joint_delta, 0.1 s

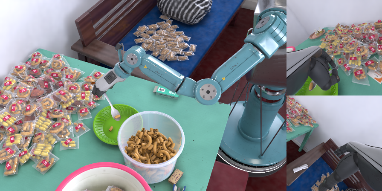R joints 111 8 -77 88 61 -96 75, 567 25 281, 0 0 -100, 100 0 0, 96, tips 15 -12 123, 21 106 124, 4 106 125. L joints 51 48 -17 80 24 -79 72, 635 514 100, 29 -16 -94, -45 -89 2, 0, tips 15 -36 106, 19 -55 108, 7 -43 70. Torso joints 208. Camera 160 1269 1085, 25 -61 -75, -93 -38 1

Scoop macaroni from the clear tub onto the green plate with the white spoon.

L431525572547552557528501t501497499i500503498m500500500
